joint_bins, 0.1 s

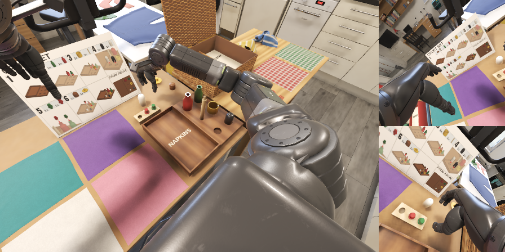R joints 51 52 -42 90 50 -70 26, 573 -350 139, -1 0 -100, 100 0 -1, 55, tips 15 12 124, 23 82 125, 7 82 125, -10 40 66, -22 39 59. L joints 87 1 -57 83 41 -108 61, 533 -53 344, -1 0 -100, -100 0 1, 96, tips 15 12 123, 21 -106 124, 4 -106 125, -13 -107 122, -28 -104 102. Torso joints 289. Base. Head -46 52. Camera 66 -57 610, 40 -45 -80, -72 -70 3

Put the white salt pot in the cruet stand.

131 118 126 116 120 132 131 148 128 128 128 128 128 128 128 128 128 128 128 128 128 128 128 128 128 128 128 128 128 128 255 128 128 128 128 128 128 128 128 128 128 128 128 128 128 128 128 128 128 128 128 128
